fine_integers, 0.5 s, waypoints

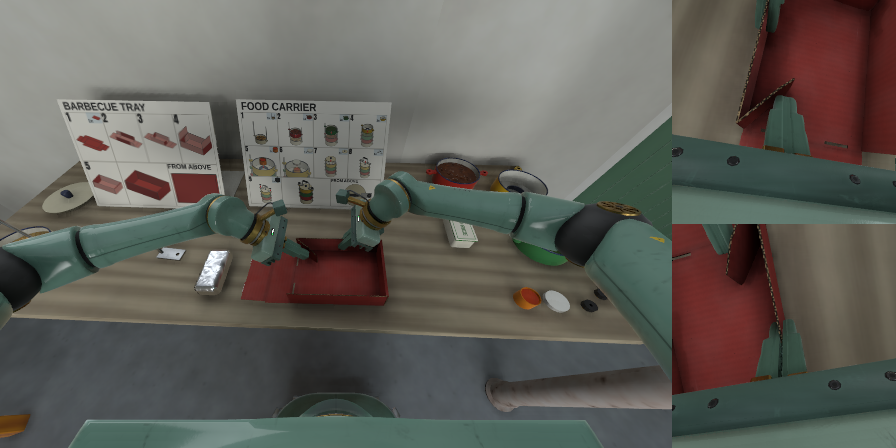R 500 -19 36, 1 50 -87, 100 -3 0, 1. L 465 83 41, -1 -69 -72, -100 1 0, 0. Base. Head 0 52. Camera 174 0 531, 62 0 -78, 0 -100 0
49965,-1885,3571,-19585,-19024,-5169,101,46550,8338,4097,17659,-17830,7051,0,0,0,0,6,8993

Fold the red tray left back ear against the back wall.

49933,-1867,3578,-19606,-19008,-5190,0,48982,6627,4061,17653,-17833,7086,1,-1,0,0,9,8992
